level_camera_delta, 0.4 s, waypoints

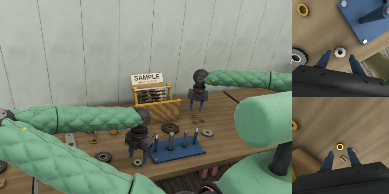R 336 711 1226, 0 100 0, 98 0 -18, 43. L 6 730 808, 0 100 -1, 86 0 -50, 58. Base. Camera 768, 3 47 88, 100 -6 0

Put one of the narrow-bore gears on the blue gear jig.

R500500500 L500522500 B500500500
